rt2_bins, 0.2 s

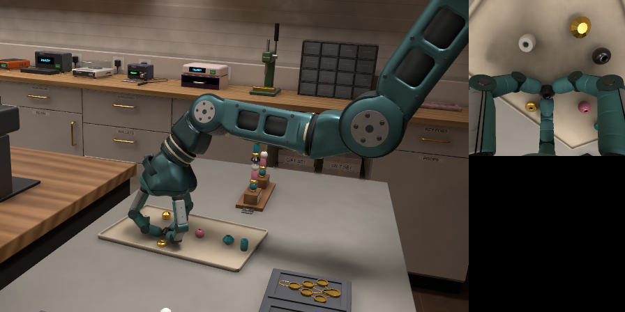R 538 -123 882, 0 0 -100, -100 -9 0, 17, tips 0 -17 135, 15 8 136, -14 8 136. Camera 377 664 1265, 6 -96 -27, -99 -8 6

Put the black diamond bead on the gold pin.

0 128 128 136 128 128 128 252 128 128 128 128 128 128 128 128 128
